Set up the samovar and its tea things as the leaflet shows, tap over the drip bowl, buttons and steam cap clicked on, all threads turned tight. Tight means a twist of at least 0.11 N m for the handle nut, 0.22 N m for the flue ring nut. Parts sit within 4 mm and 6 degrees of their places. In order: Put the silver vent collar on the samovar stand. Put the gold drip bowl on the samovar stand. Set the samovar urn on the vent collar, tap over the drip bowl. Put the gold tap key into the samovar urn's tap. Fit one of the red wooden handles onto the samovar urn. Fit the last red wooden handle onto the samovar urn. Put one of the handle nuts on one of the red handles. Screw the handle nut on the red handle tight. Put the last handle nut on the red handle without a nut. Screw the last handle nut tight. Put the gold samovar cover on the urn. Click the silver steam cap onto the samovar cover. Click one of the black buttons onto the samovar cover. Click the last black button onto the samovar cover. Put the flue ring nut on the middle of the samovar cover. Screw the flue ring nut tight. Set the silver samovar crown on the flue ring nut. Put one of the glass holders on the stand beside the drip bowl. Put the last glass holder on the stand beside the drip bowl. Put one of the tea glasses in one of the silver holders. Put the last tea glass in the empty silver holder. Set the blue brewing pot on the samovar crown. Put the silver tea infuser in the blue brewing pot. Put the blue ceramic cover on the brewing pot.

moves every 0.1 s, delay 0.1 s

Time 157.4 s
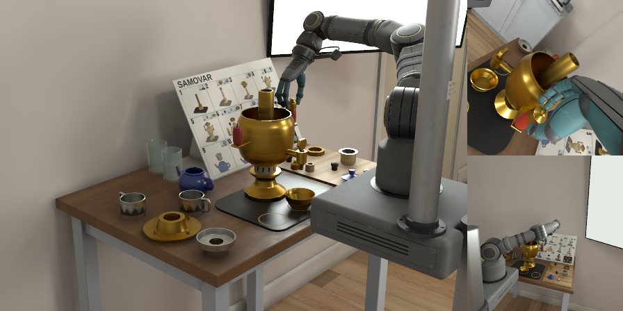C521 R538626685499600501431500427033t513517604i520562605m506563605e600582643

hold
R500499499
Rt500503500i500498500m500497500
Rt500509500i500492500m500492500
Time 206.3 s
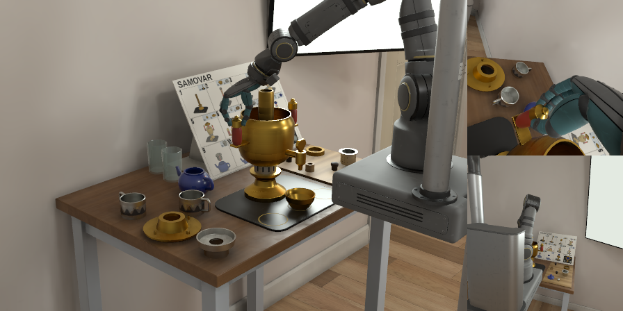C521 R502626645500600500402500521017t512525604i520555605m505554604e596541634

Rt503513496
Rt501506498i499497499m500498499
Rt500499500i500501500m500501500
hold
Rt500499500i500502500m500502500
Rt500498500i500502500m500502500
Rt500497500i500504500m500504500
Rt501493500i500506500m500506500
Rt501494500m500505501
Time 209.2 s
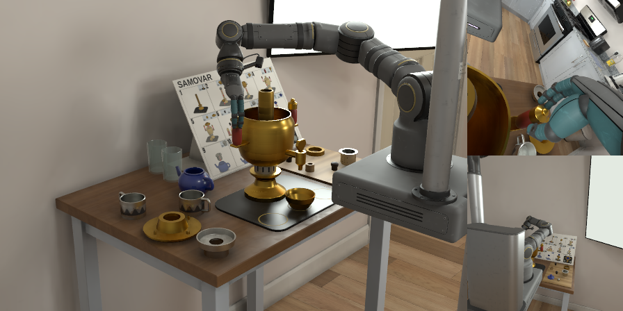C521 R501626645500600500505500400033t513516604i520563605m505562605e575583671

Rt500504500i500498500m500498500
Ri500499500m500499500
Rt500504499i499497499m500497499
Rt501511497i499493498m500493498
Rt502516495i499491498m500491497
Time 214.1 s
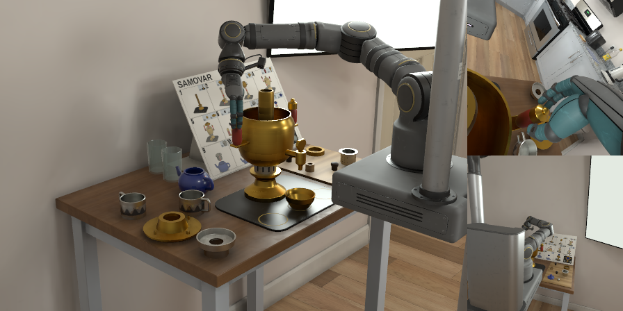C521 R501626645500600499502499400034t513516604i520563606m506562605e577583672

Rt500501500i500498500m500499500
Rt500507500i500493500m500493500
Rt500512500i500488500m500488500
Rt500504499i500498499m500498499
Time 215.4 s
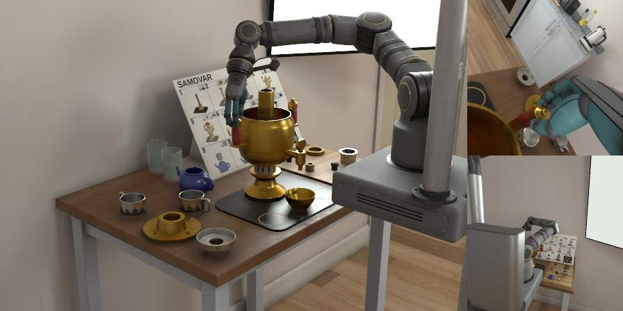C521 R501626645500600501453500412017t513524604i520554605m505554605e589576674

R500499500499557500500
R500499500499558500500t502514496
R501500500500558500500
R501502500500557500500
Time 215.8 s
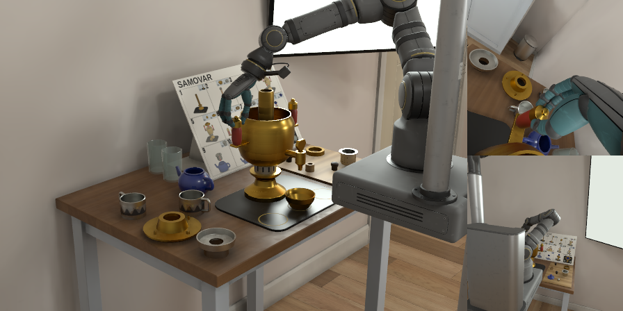C521 R501626645501600500403501474017t512525604i520554605m505554605e599550654

R500499500501543501500
R500498501501523501500
hold
R500499501500501500500
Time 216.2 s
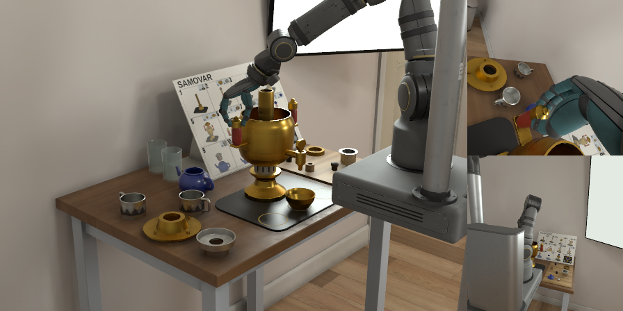C521 R501626644500600500402500521017t512525604i521554605m505555605e596541634

hold
Rt502512496
Rt501505499i499497499m500497499
Rt500499500i500501500m500501500
Rt500499500
Rt500498500i500502500m500502500
R500499501t500498500i500502500m500502500
Rt500496500i500504500m500504500
Rt501494500i500505500m500506500
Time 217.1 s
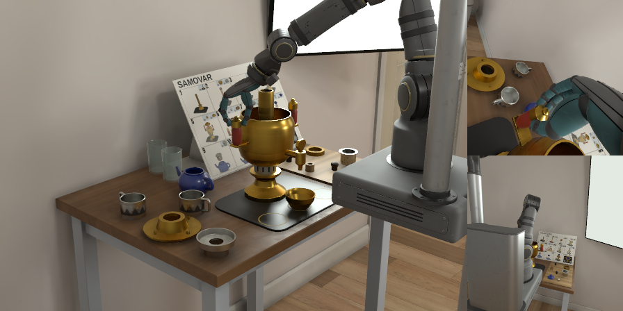C521 R501626645500600500402500521022t512522604i521557605m505557605e596541634

hold
Ri499503500m500503500
hold
R500500501500495500500
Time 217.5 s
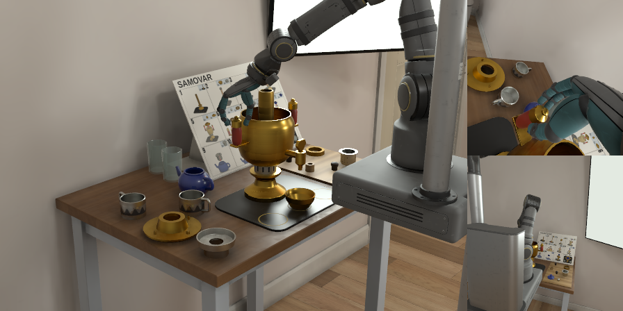C521 R501626645500600500402500521033t512517604i520562605m505563605e596541634

R500501501500488500500
R500501501500475500500
R500500501500461500500e512533569
R499498501499451500500
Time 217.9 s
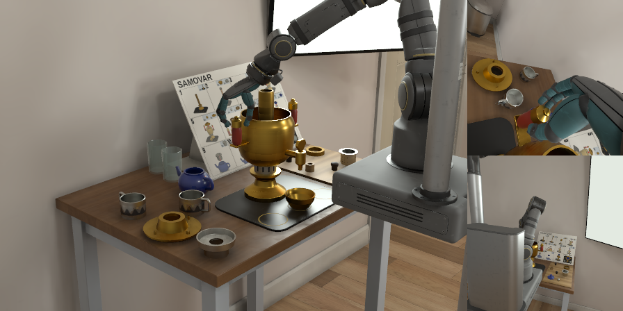C521 R501626644500600501400500501033t512517604i520562605m505563605e597543642

R499498502499447501500
R500499502499446500500
R500500501500446500500
R500500500500446500500
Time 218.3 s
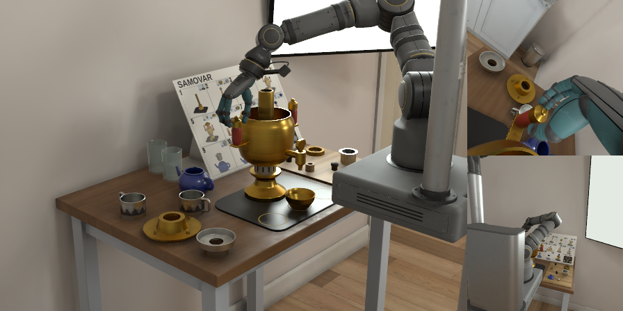C521 R501626645500600500426500432033t512517604i520562605m505563605e596569672

R500501500500446500500
R500501500500446500500
R500500500500447499500
R500500499500460499500
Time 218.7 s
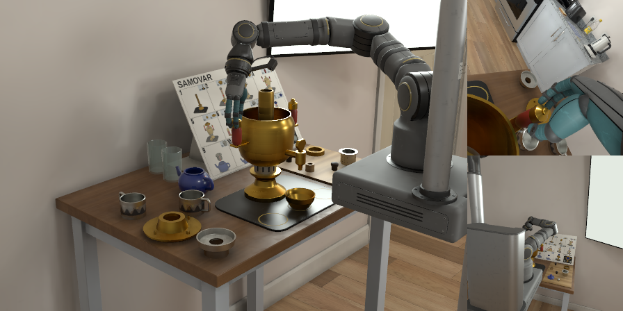C521 R501626645499600500478500403033t512517604i520562605m505563605e585580674

R500499499500478499500
R501499500501493500500
Ri500499500
Rt500506500i500494500m500494500
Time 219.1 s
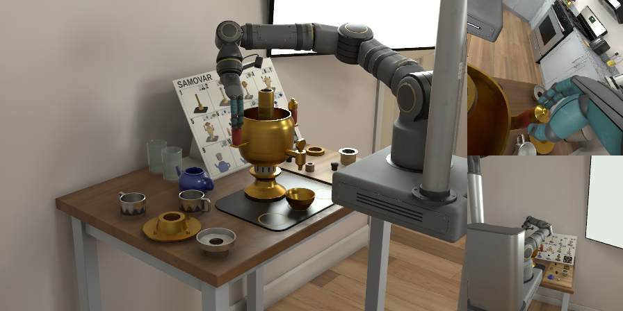C521 R501626645500600500505500400033t512517604i520562605m505563605e575584671

Rt500511500i500489500m500489500
R500500500i500490500m500489500
Rt500503500i500499500m500499500
Rt501507498i499498499m500500499
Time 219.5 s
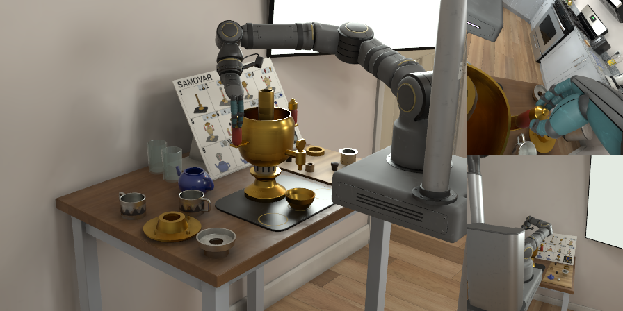C521 R501626645500600500505500400019t512523605i520554606m505555606e575584671

Rt502514496i499496498m500497498
R501500500500499500500t501514496i499494498m500495498
R502499498500498500500t501515496i499492498m500493498e500495498
R502499498500512500500e513485501
R501499499500533500500i499492498m500493498
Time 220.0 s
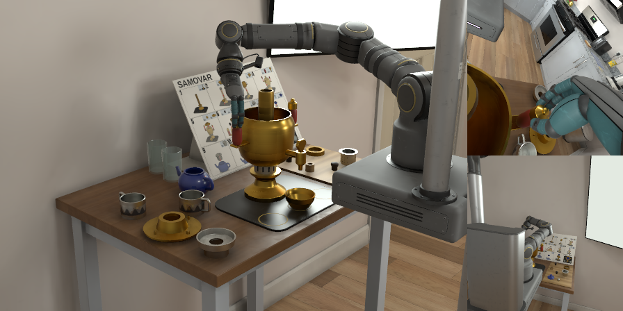C521 R502626645500600500506500400017t513525604i520554605m505555605e575583671

R501499500500550500500t501515495
R501499500499556500500
R501499500499557501500
R500499500499558501500
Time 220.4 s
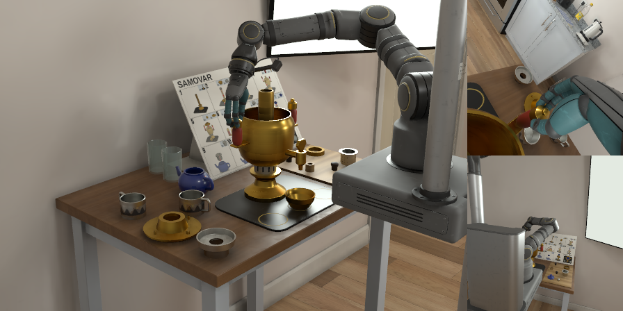C521 R502626644500600500440501420017t512525604i520554605m505555605e592570672

R500499499500558501500
R500499499500557500500
R501500499500557500500
R501501500500557500500
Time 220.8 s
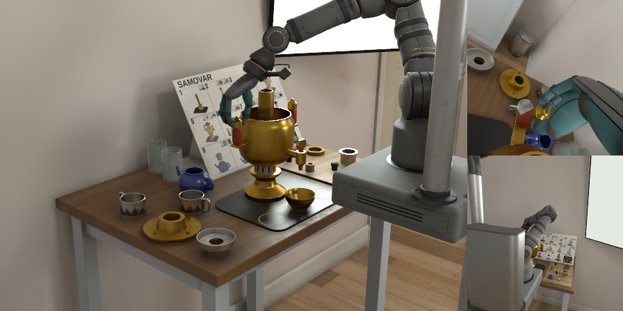C521 R502626644501600500404501472017t512525604i520554605m505555605e599554660

R500499501500543501500
R500498502500523501500
hold
hold
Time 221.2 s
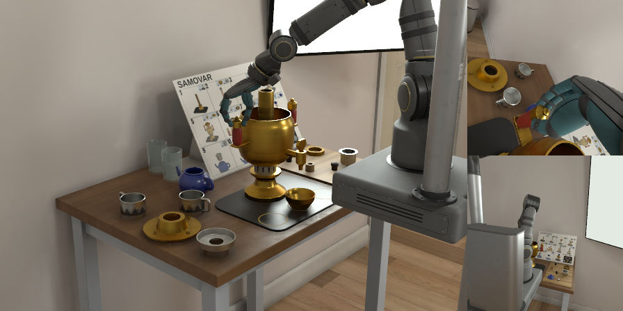C521 R502626644500600499402500519017t512525604i520554605m505555605e596541634

R500499500501500500500
hold
Rt503514496m499492497
Rt503513496i499494498m500493497
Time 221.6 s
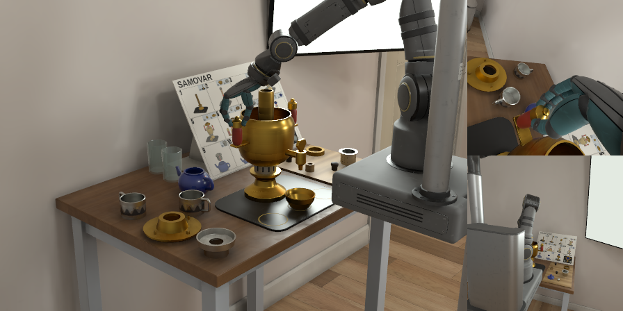C521 R502626644500600500402500519017t512525604i520554605m505555605e596540633

Rt501506499i500497499m500497499
Rt499500500i500501500m501500500
Rt499499500m500501500
Rt500499500i500502500m500502500
Rt500498500i500502500m500503500
Rt500496500i500504500m500504500
Rt501493500i500506500m500505500
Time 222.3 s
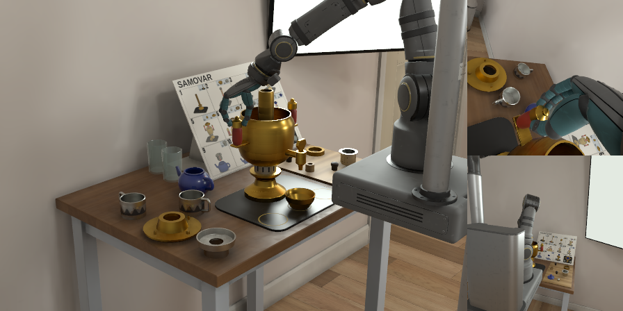C521 R502626644500600500402500519022t512523604i520556605m505557605e596540633

Rt501495500
hold
hold
R500500502500495500500t500499500
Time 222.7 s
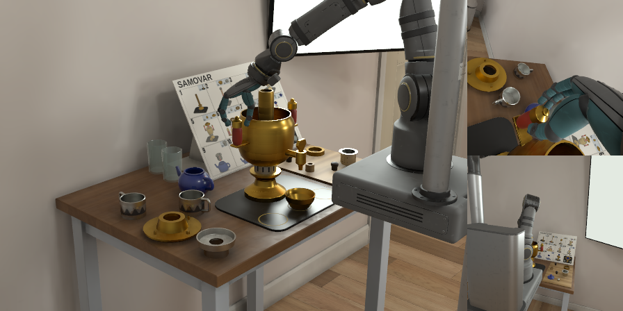C521 R502626644500600500402500519032t512517604i520562605m506562605e596540633

R499500502500488500500
R499501502499475499500
R499500501499461500500
R500499502499452501500
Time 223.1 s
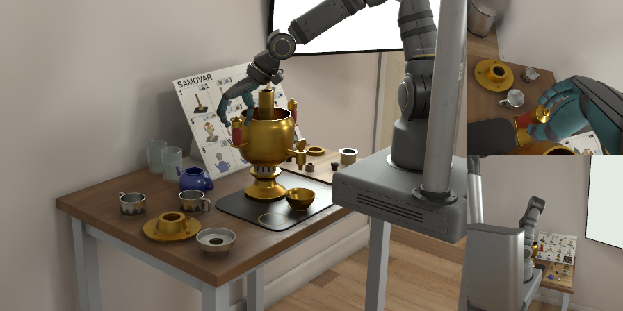C521 R501627644501600500400501491033t512516604i520562605m506562605e598546648

R500498502500448501500
R500499501500447500500
R500500501500447500500
R500500501499447500500
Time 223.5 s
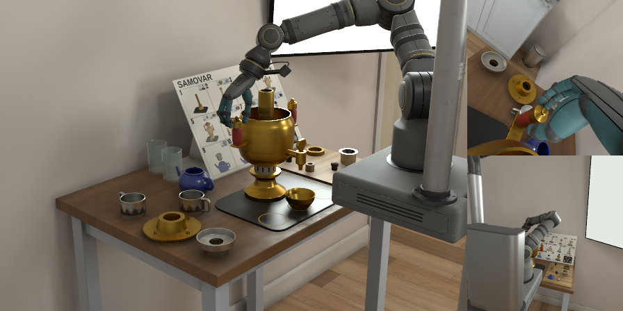C521 R501626644500600501422500438033t512516604i520562605m505562605e598562667

R500500500500447500500
R500501500500447500500
R500500499500448500500
R500500499500461499500
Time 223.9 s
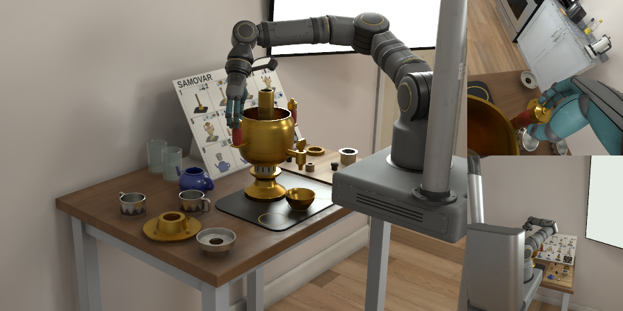C521 R501626645499600499486499401033t512516604i520562605m505562605e581581673

R500499499501479499500
hold
R501499501501499500500t500501500i500499500m500499500
Rt500506500i500494500m500493500
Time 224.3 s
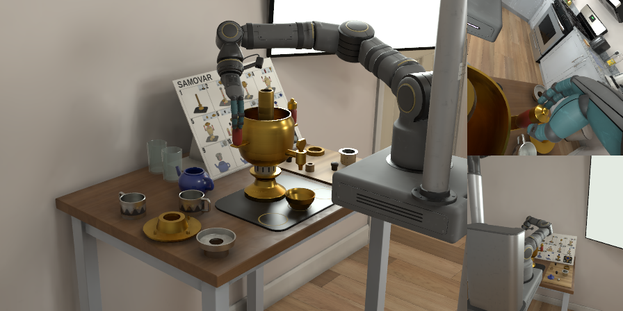C521 R501626644500600500505500400033t512516604i520562605m505562605e575583670

R500499500500500500500t500512500i500488500m500488500
R500499500t501504500i500498500m500498500
Rt500499500i500499500m500499500
Rt501503499i499498499m500497499
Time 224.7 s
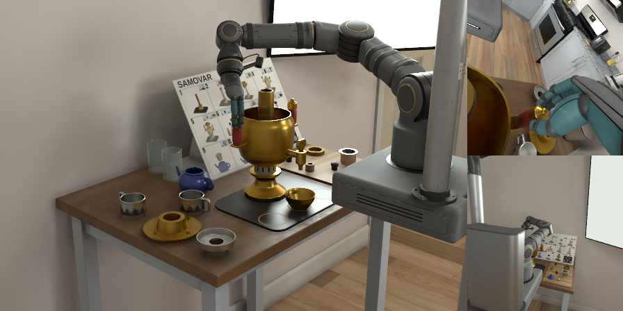C521 R501626645500600500505500400022t513521604i520557605m506556606e575583670

Rt501510498i499493499m500493498
Rt501515496i499491498m499492497
Ri499493498
R501500501500514500500t501514496i499492498m499493497
R500499500500534500500
R501499501500551500500t502514496
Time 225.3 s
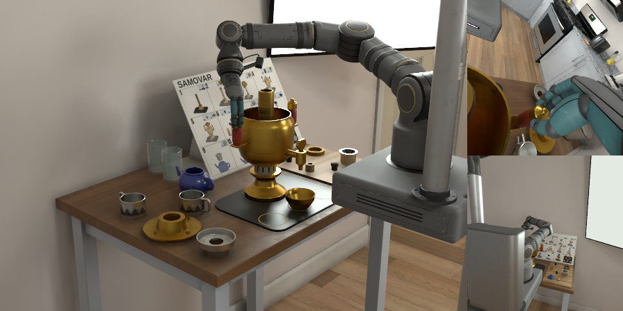C521 R501626644500600500501500400017t512524604i520554605m505553605e576582671

R501499500500557501500t502515496i498492498m500493498
R501499500499558501500
R501499500499558501500t502515495
R501500500499558500500i499492497
